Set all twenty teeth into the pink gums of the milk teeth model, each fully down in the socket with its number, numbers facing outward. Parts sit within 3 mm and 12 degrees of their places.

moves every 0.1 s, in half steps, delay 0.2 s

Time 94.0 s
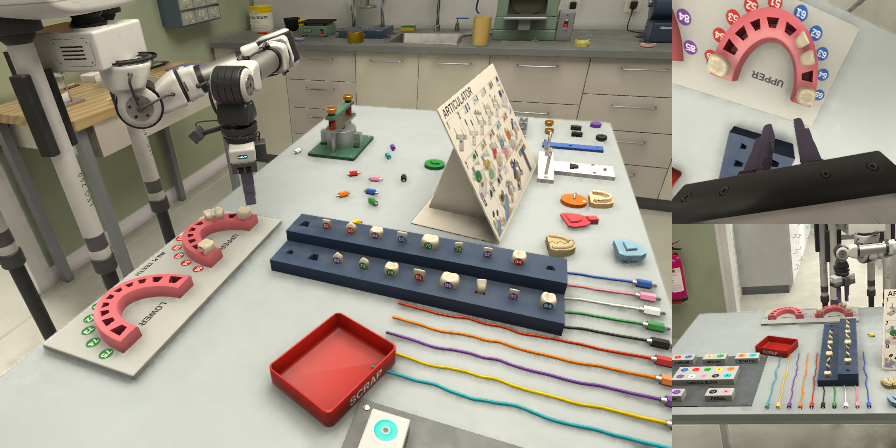C531 R458607454499600500488500599028e465552544

R606502472499534498500e510514466
R604504471499534498500e512518461
R593508473499534498500e511516459
R579512476500534500500e508514463
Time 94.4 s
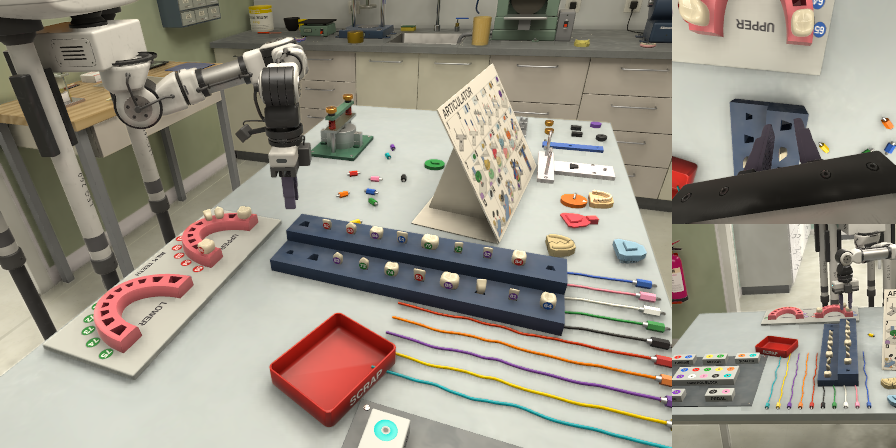C531 R480608448499600500512500599028e467555537

R557514482501534497500
R536514490501532497500
R518510494499522498500
hold
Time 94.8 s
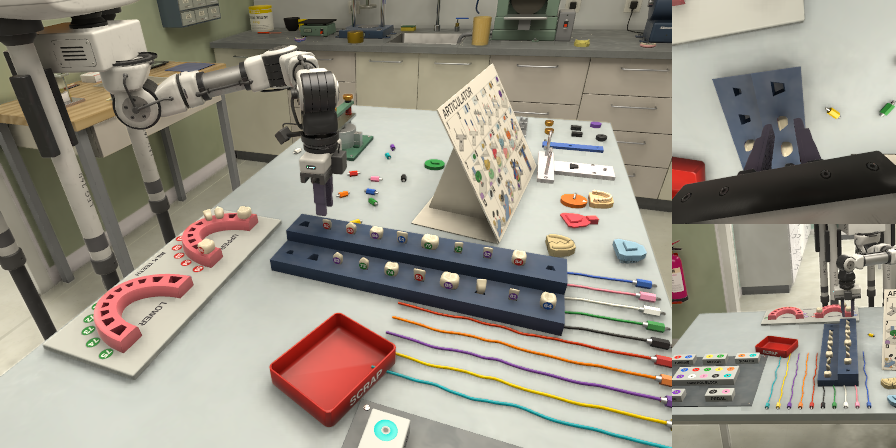C531 R492610444500600500535500594028e468558531

hold
hold
hold
R495508499
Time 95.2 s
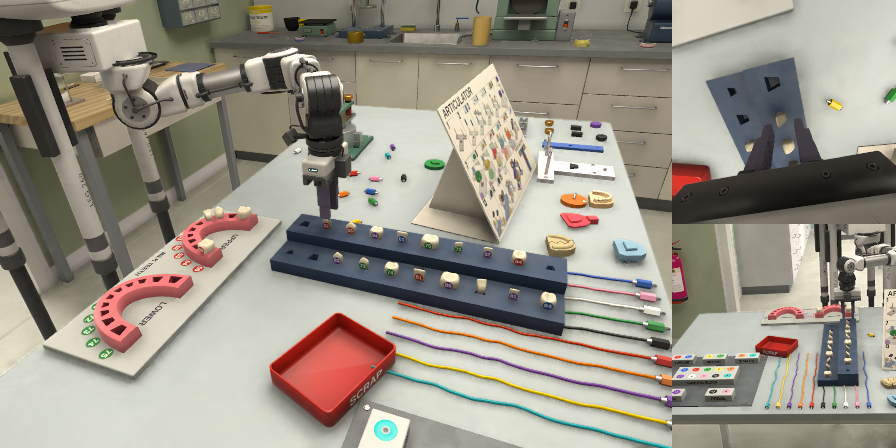C531 R493611444500600500539500592028e469559531

R490518499
R492528498
R497530499
R500526500
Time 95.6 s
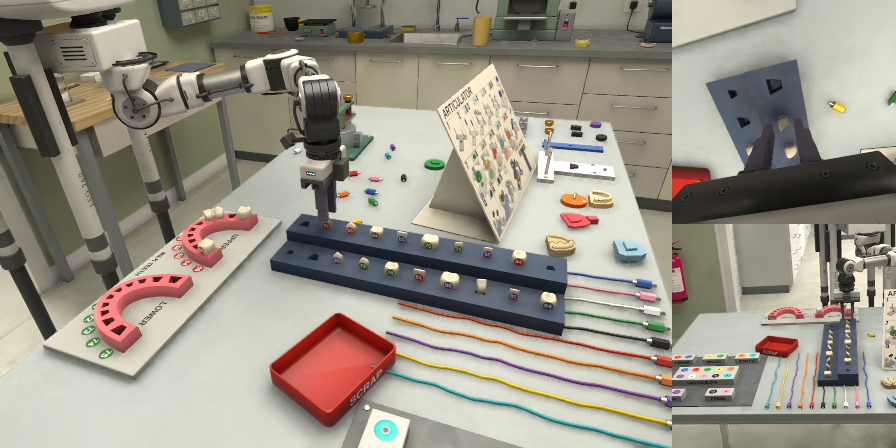C531 R492614444500600499539500592028e469560531

R500518500
R500510500
hold
hold
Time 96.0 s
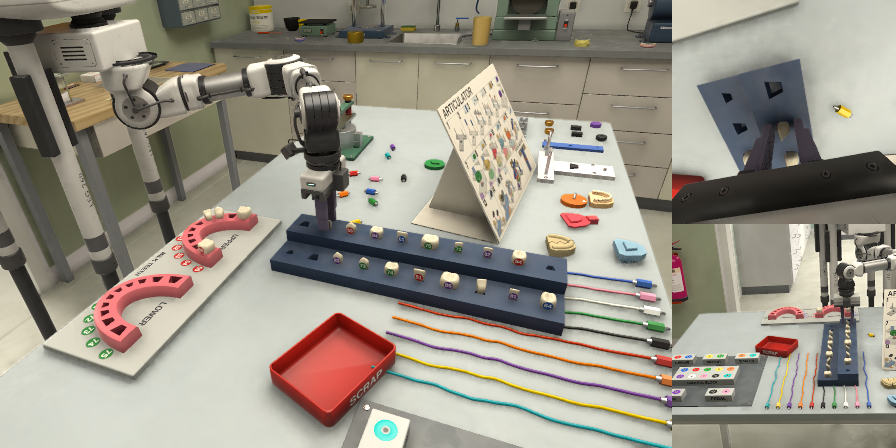C531 R492618444500600500539500592028e469563531

R500500500500500500472
hold
hold
hold
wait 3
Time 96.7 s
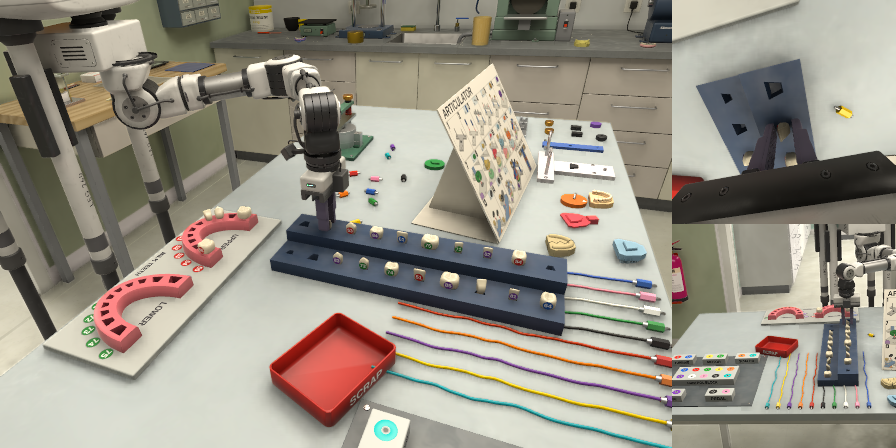C531 R492618444500600500539500592015e469563531

hold
R500484500
R498464501500502500500e497476499
R488442500500508500500e496464500
R473430502500518500500e495464503
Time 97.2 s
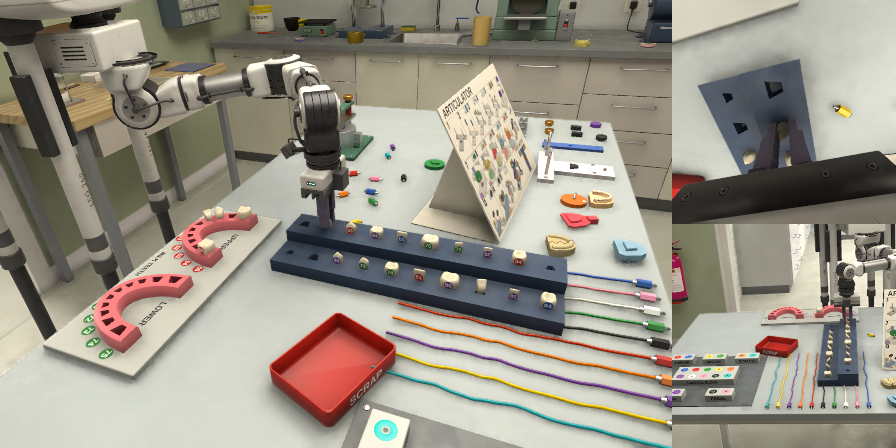C531 R492615444500600499539500592014e469561531

R439440503500526500500e494472510
R410460505500530500500e493476516
R391482504500532500500
R386494505501532502500
